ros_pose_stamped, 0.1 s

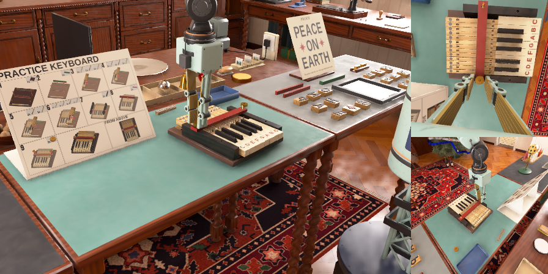R 689 -485 100, 0 0 -100, 3 100 0, 34. Base. Camera 1451 386 624, -60 -66 -45, -75 66 3
pose: {position: {x: 0.6888, y: -0.4849, z: 0.1003}, orientation: {x: 0.015, y: 1.000, z: 0.001, w: 0.001}}
gripper: {position: 0.0341}
base: {forward: 0.0000, left: 0.0000, turn_left: 0.000}

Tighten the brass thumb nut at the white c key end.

pose: {position: {x: 0.6888, y: -0.4849, z: 0.1003}, orientation: {x: -0.168, y: 0.986, z: 0.002, w: 0.001}}
base: {forward: -0.0002, left: 0.0000, turn_left: 0.000}
